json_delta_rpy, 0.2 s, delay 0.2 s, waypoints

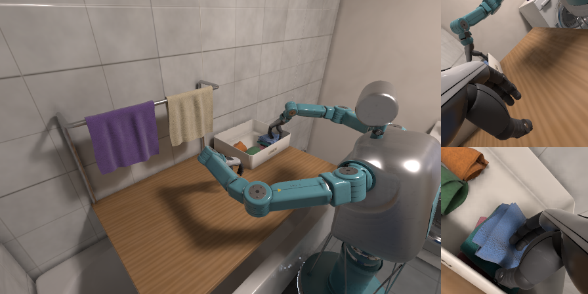R 657 -167 85, -18 0 -98, 98 -1 -18, 45, tips 16 17 124, 21 78 125, 4 76 125. L 545 315 103, -2 -23 -97, 6 97 -23, 36, tips 15 -21 124, 21 -72 125, 4 -72 125. Base. Camera -23 921 762, 64 -57 -51, -67 -74 -1

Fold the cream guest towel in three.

{"right": {"position": {"x": -3.2, "y": 0.0, "z": -0.6}, "rotation": {"roll": -0.2, "pitch": 0.9, "yaw": -0.3}, "thumb": {"thumb_x": -0.7, "thumb_y": 0.4, "thumb_z": 0.7}, "index": {"index_x": 0.0, "index_y": -1.0, "index_z": 0.0}, "middle": {"middle_x": 0.0, "middle_y": -0.3, "middle_z": -0.1}}, "left": {"position": {"x": 0.0, "y": -0.5, "z": 0.3}, "rotation": {"roll": 0.4, "pitch": 0.1, "yaw": 0.4}, "thumb": {"thumb_x": 0.1, "thumb_y": 0.3, "thumb_z": -0.5}, "index": {"index_x": 0.0, "index_y": 0.1, "index_z": 0.0}, "middle": {"middle_x": 0.0, "middle_y": -0.1, "middle_z": -0.7}}, "base": {"forward": 0.0, "left": 0.6, "turn_left": 0.0}}
